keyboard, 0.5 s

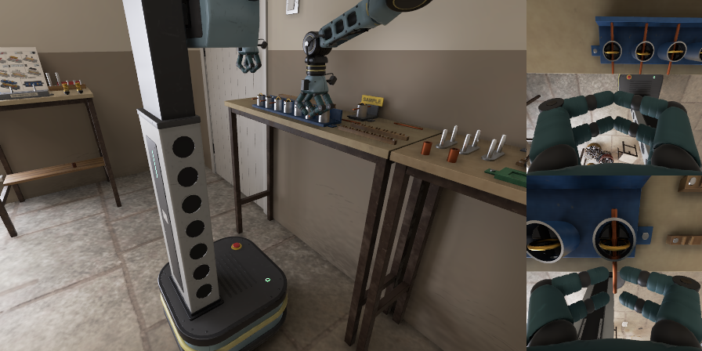R 162 212 896, 0 100 0, 57 0 -82, 11, tips 19 -13 109, 19 14 109, -19 14 109, -19 -14 109. L -60 103 1202, 0 100 0, 57 0 -82, 0, tips 19 6 109, 19 -7 109, -19 -7 108, -19 6 108. Base. Camera 1063, -1 43 90, 100 1 0

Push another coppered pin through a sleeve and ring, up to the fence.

R> a33 f1 s26
